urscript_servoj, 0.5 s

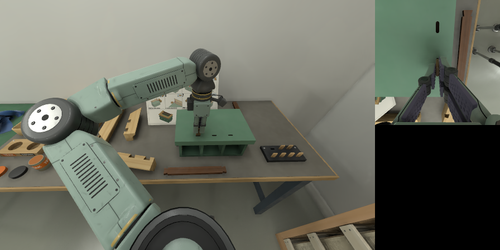R joints -51 107 69 118 65 99 21, 604 -83 979, 0 0 -100, -100 7 0, 5. Torso joints 615. Base. Camera 238 -7 1349, 72 -6 -69, -8 -100 0
servoj([-0.8882, 1.8704, 1.2089, 2.0583, 1.1307, 1.7334, 0.3748])
rq_move(245)
set_torso([0.615])
set_base([0.000, 0.000, 0.0000])

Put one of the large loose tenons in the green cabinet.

servoj([-0.8926, 1.8559, 1.2315, 2.0812, 1.1559, 1.7121, 0.3637])
rq_move(254)
set_base([0.000, 0.000, 0.0001])
